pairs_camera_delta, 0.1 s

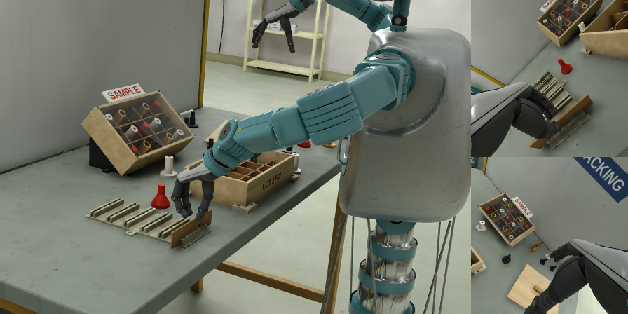R 117 -339 2020, -8 95 30, -95 -16 27, 96, tips 15 -12 123, 21 106 124, 4 106 125. L -94 124 1459, -8 95 30, 88 21 -43, 15, tips 15 -32 125, 24 -62 125, 7 -62 125. Base. Camera 628, 8 -95 -30

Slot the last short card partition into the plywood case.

R: position x=+0 y=+0 z=+0 thumb thumb_x=+0 thumb_y=+0 thumb_z=+0 | L: position x=-1 y=+12 z=+4 grip=+1 thumb thumb_x=+0 thumb_y=+1 thumb_z=+0 index index_x=+0 index_y=+0 index_z=+0 middle middle_x=+0 middle_y=+0 middle_z=+0 | base forward=+0 left=+0 turn_left=+0.0
